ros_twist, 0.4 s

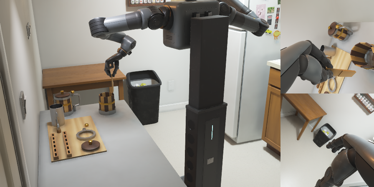R 374 -477 1343, 0 0 -100, 100 0 0, 96, tips 17 -13 122, 29 106 123, 6 107 125, -18 107 121. L 338 368 1088, -35 24 -91, -54 -84 -2, 0, tips 16 -39 123, 24 -55 125, 6 -55 124, -13 -42 57. Base. Camera -1295 1072 1603, 82 -45 -34, -49 -87 -3

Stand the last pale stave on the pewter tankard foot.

right_twist: {linear: {x: 0.000, y: 0.000, z: 0.000}, angular: {x: 0.00, y: 0.00, z: 0.00}}
right_gripper: {position: 0.096}
right_thumb: {thumb_x: 0.000, thumb_y: 0.000, thumb_z: 0.000}
right_index: {index_x: 0.000, index_y: 0.000, index_z: 0.000}
right_middle: {middle_x: 0.000, middle_y: 0.000, middle_z: 0.000}
right_ring: {ring_x: 0.000, ring_y: 0.000, ring_z: 0.000}
left_twist: {linear: {x: 0.087, y: -0.069, z: -0.125}, angular: {x: 0.01, y: -0.01, z: -0.04}}
left_gripper: {position: 0.000}
left_thumb: {thumb_x: 0.000, thumb_y: 0.000, thumb_z: 0.000}
left_index: {index_x: 0.000, index_y: 0.000, index_z: 0.000}
left_middle: {middle_x: 0.000, middle_y: 0.000, middle_z: 0.000}
left_ring: {ring_x: 0.000, ring_y: 0.000, ring_z: 0.000}
cmd_vel: {linear: {x: 0.000, y: 0.000}, angular: {z: 0.000}}
